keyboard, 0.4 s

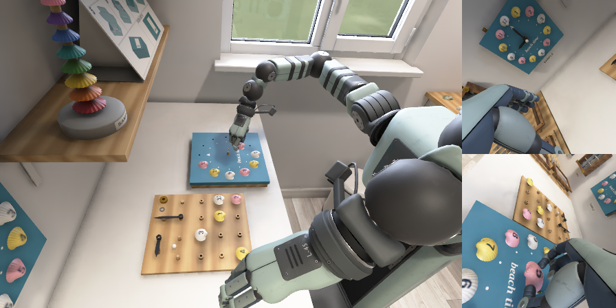R 68 589 691, -1 100 0, -45 0 -89, 17, tips 14 18 91, 14 58 92, 5 37 56, -8 35 50. L 66 338 125, 0 100 0, 98 0 19, 81, tips 13 10 103, 18 -89 104, 3 -89 105, -11 -90 102. Base. Camera 672, 4 67 74, 100 -7 0

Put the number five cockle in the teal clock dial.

R> d38 f14 w59 e1 x15
